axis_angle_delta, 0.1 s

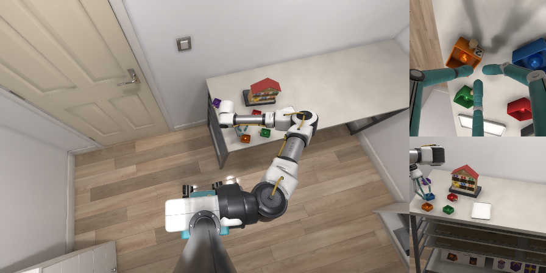R 463 -299 67, -11 -45 -89, 97 -23 0, 16, tips 0 -14 199, 13 7 200, -12 8 200. Base. Camera 33 -13 1154, 36 -3 -93, -9 -100 0

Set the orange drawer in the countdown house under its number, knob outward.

position: -0.1 0.0 -0.1; rotation: -0.26 -0.03 -0.96 1.1; gripper: 1.6; thumb: 0.0 -0.1 0.1; index: 0.0 0.0 0.0; middle: 0.0 0.0 0.0
base: 0.0 0.0 0.0
